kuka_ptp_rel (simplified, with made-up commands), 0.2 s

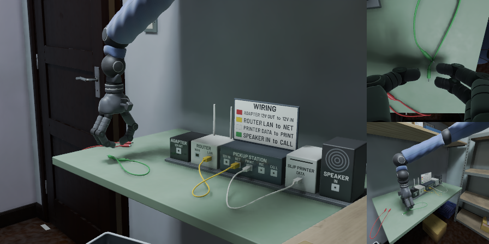R joints 83 8 -113 95 -67 -9 -9, 656 106 52, 0 0 -100, -100 -8 0, 27, tips 0 -26 159, 15 24 160, -15 24 160. Torso joints 913. Base. Camera -67 -1240 474, 58 78 -22, 80 -60 0

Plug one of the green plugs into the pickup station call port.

PTP_REL {A1 -0.30, A2 -0.98, A3 -0.18, A4 -0.72, A5 0.02, A6 0.14, A7 -1.25}
GRIP(27.4)
